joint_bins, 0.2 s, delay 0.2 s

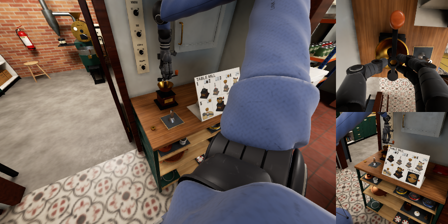R joints -22 130 13 99 -69 34 -42, 677 -622 237, 1 1 -100, -94 34 0, 21, tips 0 -22 175, 15 21 177, -15 21 177. Torso joints 601. Base. Head -46 40. Camera 114 -70 577, 53 -55 -65, -72 -70 0

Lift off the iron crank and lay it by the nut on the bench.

137 127 129 151 132 124 109 10 128 128 128 128 128 128 128 128 128 128 128 128 128 128 128
